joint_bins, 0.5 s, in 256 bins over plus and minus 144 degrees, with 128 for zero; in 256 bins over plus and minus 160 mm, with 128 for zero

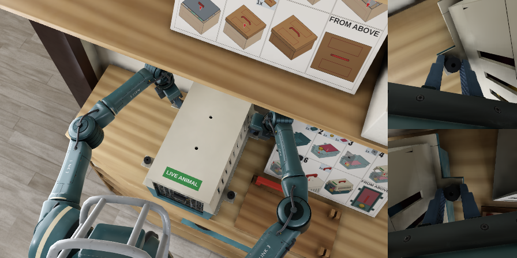R joints 95 21 -105 50 -68 70 18, 644 -148 1008, 12 25 -96, 14 -96 -23, 26. L joints 84 20 -76 44 -89 85 -13, 643 165 1007, 6 -27 -96, -59 -79 19, 27. Torso joints 443. Base. Camera 54 -166 2248, 37 17 -91, 40 -91 0

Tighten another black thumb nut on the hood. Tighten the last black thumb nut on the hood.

129 126 124 124 132 130 179 46 128 127 128 126 128 129 73 45 127 128 128 128
